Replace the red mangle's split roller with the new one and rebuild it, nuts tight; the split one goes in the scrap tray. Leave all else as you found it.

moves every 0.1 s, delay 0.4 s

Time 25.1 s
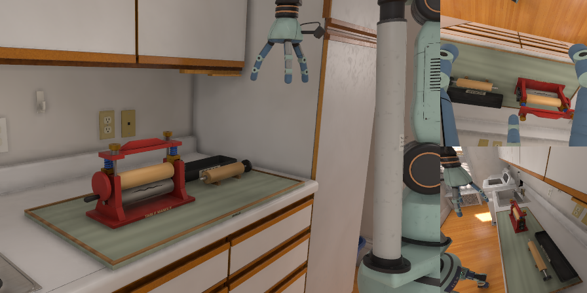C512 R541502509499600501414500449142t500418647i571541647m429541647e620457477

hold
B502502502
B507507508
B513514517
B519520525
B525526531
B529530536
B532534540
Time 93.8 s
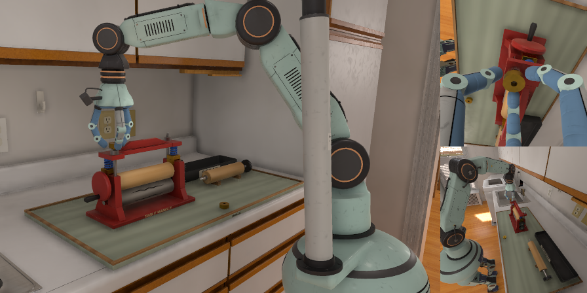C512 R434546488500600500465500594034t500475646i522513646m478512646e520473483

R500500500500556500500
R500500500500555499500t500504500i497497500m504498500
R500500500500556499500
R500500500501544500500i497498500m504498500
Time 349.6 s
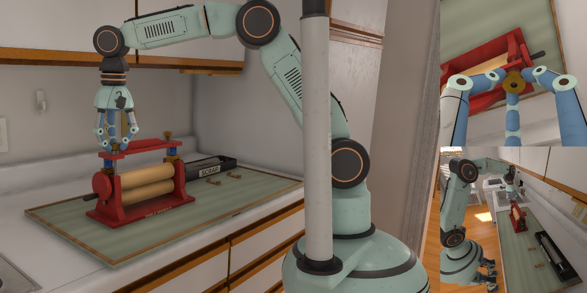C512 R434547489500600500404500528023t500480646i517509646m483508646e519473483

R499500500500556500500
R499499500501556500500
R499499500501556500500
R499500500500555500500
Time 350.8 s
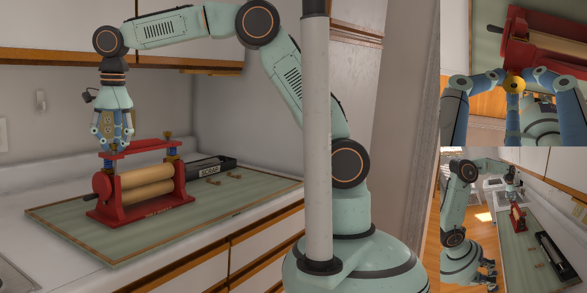C512 R434547488500600500594500535024t500480646i518510646m483509647e519473483

Rm497501500
R500500500500487500500t500499500i501500500m498502499
R500500500500465500500
R500500500500450500500i501501500
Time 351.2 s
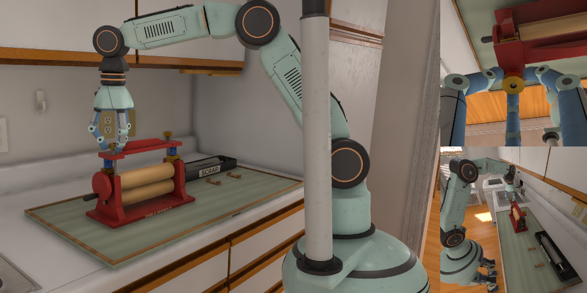C512 R434547489500600500599500516032t500476647i521512646m479510647e519473484

R500500500500445500500m500501500
R500500500499444500500
R500500500499443500500
R500500500500444500500
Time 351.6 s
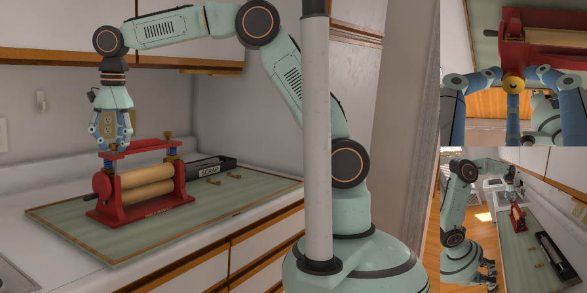C512 R434547489500600500582500557034t500475647i522512646m478512646e519473483

R500500500500444500500
R500500500499445500500
R500500500499445500500
R500500500500444501500
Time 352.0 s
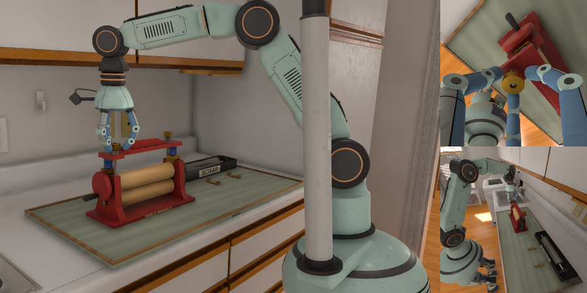C512 R434547489500600500513500599035t500475647i522513646m478513646e519473483

R500500500500444501500
R500499500500444500500
R500500500500445499500
R500500500499445500500
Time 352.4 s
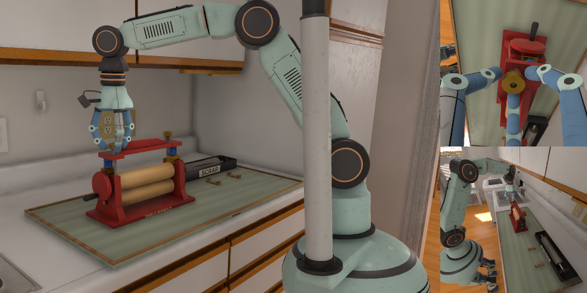C512 R434547489500600500435500576035t500475647i522513646m478513646e519473483

R500500500499444500500
R500500500500443500500
R500500500500444500500
R500500500500444500500
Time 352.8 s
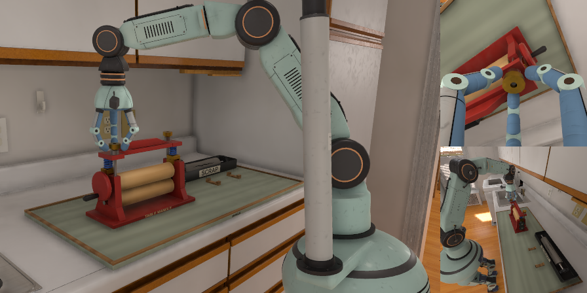C512 R434547488500600500400500504035t500475647i522513646m478513646e519473484

R500500500500444500500
R500500500499444500500
R500500500499445500500
R500500500500444501500
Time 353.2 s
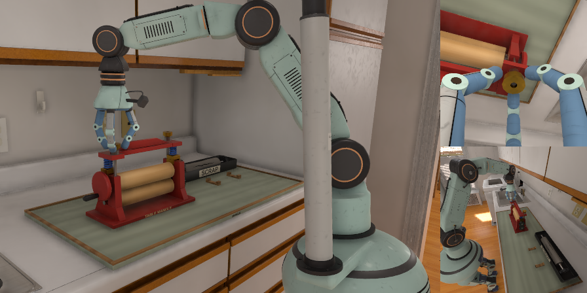C512 R434547489500600500431500428035t500475647i522513646m478513646e519473484

R500500500500444501500
R500500500500445500500
R500500500500444500500
R500500500500444500500t500505500i496498500m504498500
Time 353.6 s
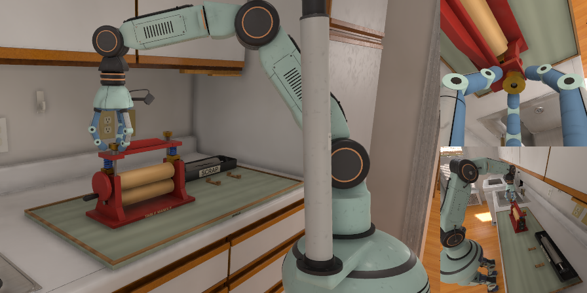C512 R434547489500600500508500400035t500475647i522513646m478513646e519473484

R500500500500445500500
R500500500499457500500t500505500m504498500
R500500500499478500500t500501500i496498500m504498500
R500500500t500499500i496498500m500501500
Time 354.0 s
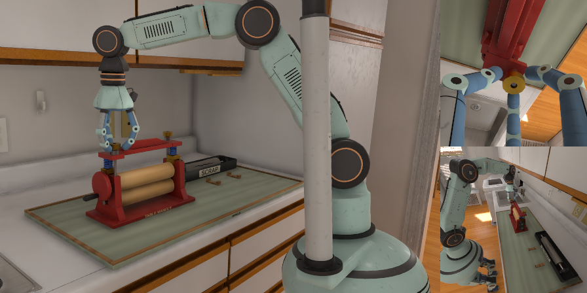C512 R434547489500600500579500439033t500476647i522512646m478512646e519473483

Rt500501500i500499500m501500500
Rt500507497i494496496m508496496
R500500500500513500500t500510496i491494495m511494495
R500500500501535500500t500508497i492495496m510494496
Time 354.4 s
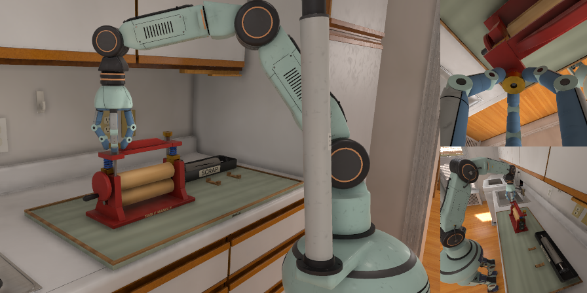C512 R434547489500600500597500474027t500479647i518511647m481511647e519473484

R500500500501550500500t500508496i490495495m510493495
R500500500500555500500t500510496i488494494m511492494
R500499500500556500500t500511495i486493493m513491493
R500499500500556500500t500512494i484492492m514490492
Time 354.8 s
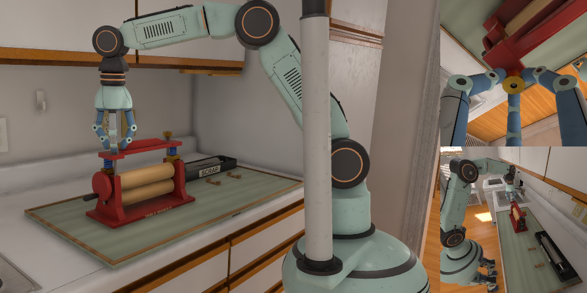C512 R434547488500600500588500452024t500481646i518510646m482511646e519473484

R500499500500557500500t500514494i483491491m516489491
R500499500500556499500
R500499500500556499500
R500499500501555500500
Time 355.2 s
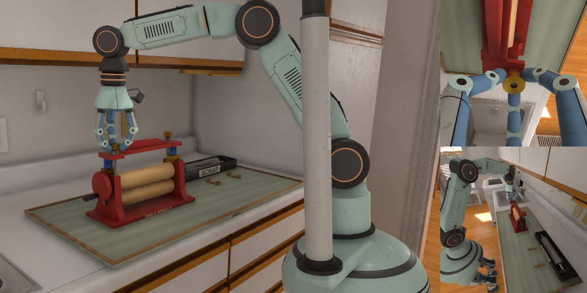C512 R434548488500600500523500403024t500481646i517510646m483511646e519473484

R500499500501556500500
R500500500500556500500
R500500500500556500500
R500499500500556500500
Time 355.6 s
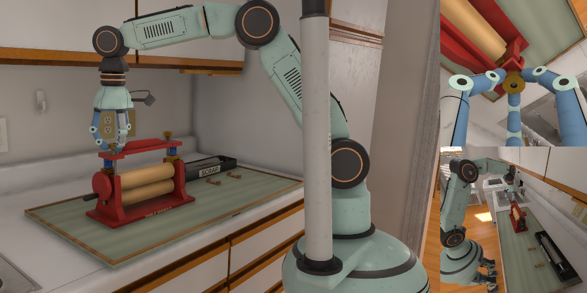C512 R434548489500600500444500417023t500481646i517510646m483511646e519473483

R500499500500556499500
R500500500500556500500
R500500500500555500500
R500499500500556500500
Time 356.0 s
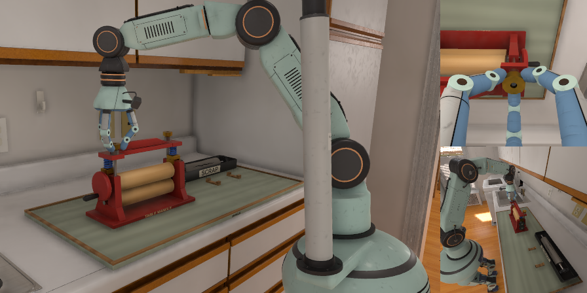C512 R434548488500600500401500486023t500481646i517509646m483511646e519473483

R500499500500556500500
R500499500500556500500
R500499500500556500500
R500500500501555500500
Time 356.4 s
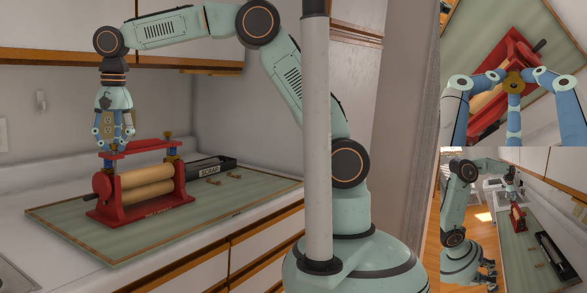C512 R434548488500600500424500564023t500481646i517509646m483511646e519473484

R500500500501556499500i483492491m515489491
R500499500500556500500
R500499500500556500500
R500499500500556500500
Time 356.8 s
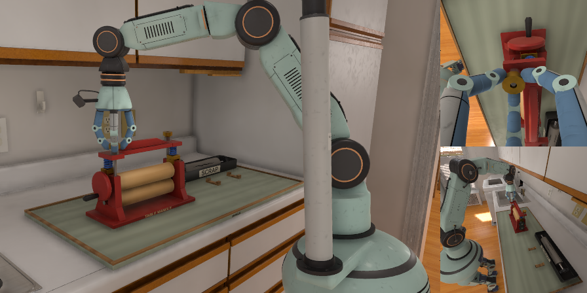C512 R434548488500600500486500599023t500481646i517509646m483511646e519473484

R500500500500555500500t500507497i492496496m508494496
R500500500501556500500t500499500i500499500m501500500
R500499500501544499500t500498500i502501500m498501500
R500500500500522499500t500496500i503502500m497502500
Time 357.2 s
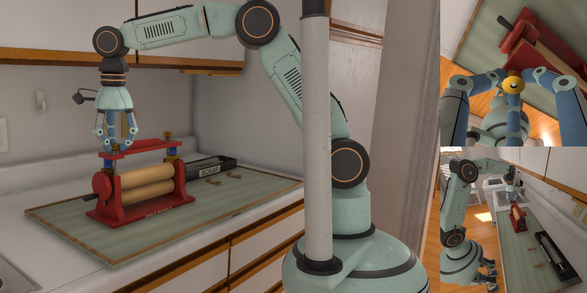C512 R434548488500600500572500570023t500481646i516510646m483511646e519473484

hold
Rm498501500
Rt500498500i501501500m499500500
R500500500500488501500i501501500m499500500
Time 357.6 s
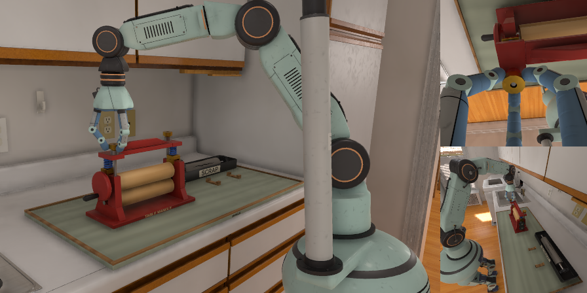C512 R434548488500600500599500517028t500478647i519511646m481512646e519473483

R500500500500466501500i502501500
R500499500500451500500i501500501
R500500500500446500500i501500501
R500500500500445500500
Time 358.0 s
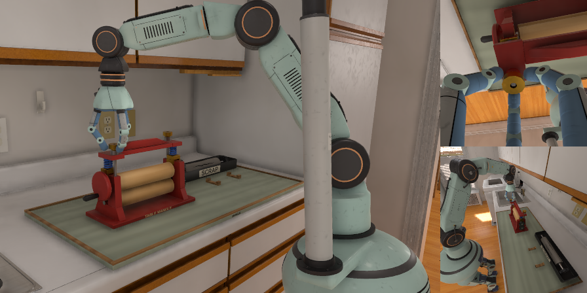C512 R434548488500600500597500523033t500475647i520512646m479513646e519473484

R500500500500445500500
R500500500499445500500
R500500500499445500500
R500500500500445500500
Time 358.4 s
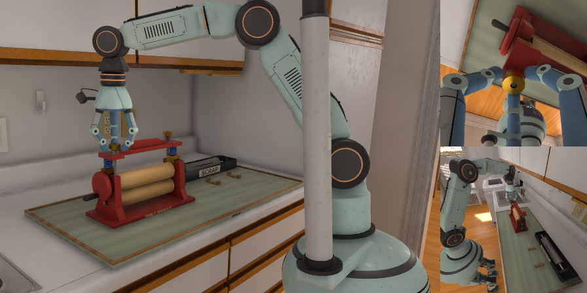C512 R434548488500600500554500584034t500475646i522513647m479513646e519473483

R500500500500445500500
R500500500499445500500
R500500500499445500500
R500500500500445500500
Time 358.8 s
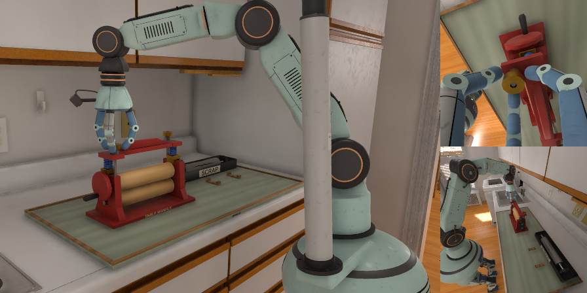C512 R434548488500600500475500597034t500475646i522513647m479513646e519473483

R500500500500445500500
R500500500500446500500
R500500500499445500500
R500500500499445500500
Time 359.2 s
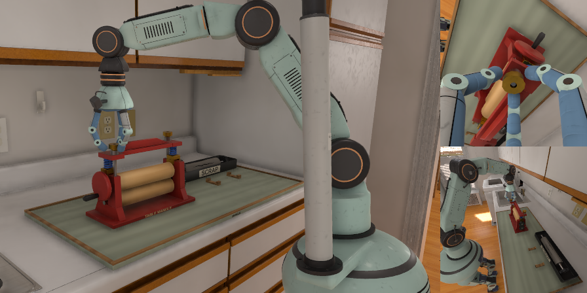C512 R434548488500600500412500547034t500475646i522513647m479513646e519473483

R500500500500446501500
R500500500500445501500
R500500500500445500500
R500500500500446500500
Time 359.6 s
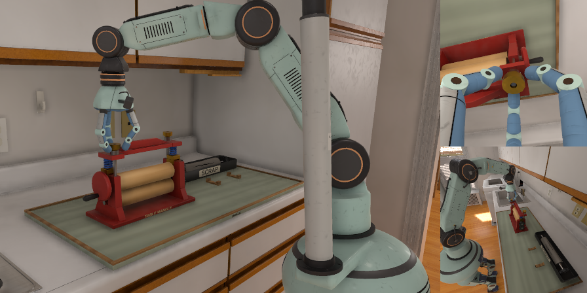C512 R434548488500600500405500468034t500475646i522513647m479513646e519473484

R500500500500445500500
R500500500500446500500t500505500i495497500m504497500
R500500500500445500500
R500500500500458500500t500505500i495497500
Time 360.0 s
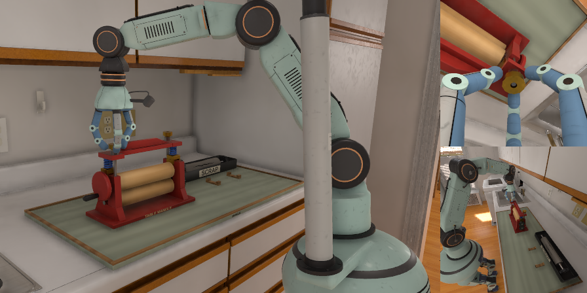C512 R434548488500600500459500409034t500475646i522513647m479513646e519473483

R500500500500480500500t500505500i495497500
R500500500500495500500t500504498i494496497m506498498
Rt500512494i485490491m516492492
Rt500515492i481487488m520489489
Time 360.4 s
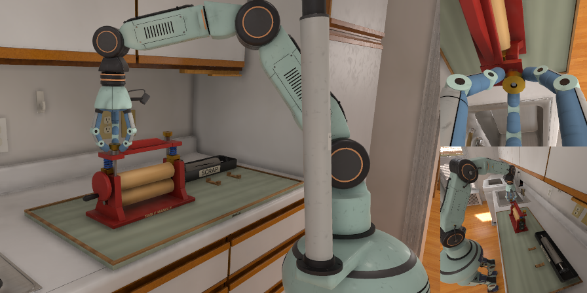C512 R434548488500600500527500404027t500479647i518511647m481511647e519473483

R500500500500512500500
R500499500500534500500
R500499500500549500500
R500499500500554500500t500516492i480487487m519488489
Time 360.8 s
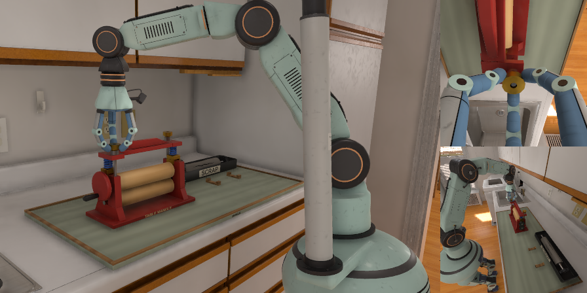C512 R434548488500600500536500407023t500481646i516511647m483510646e519473483

R500499500500555500500t500518491i477486485m521486487
R500499500500554500500t500520490i475484483m523485485
R500499500500554499500t500520489m523485484
R500499500500555499500
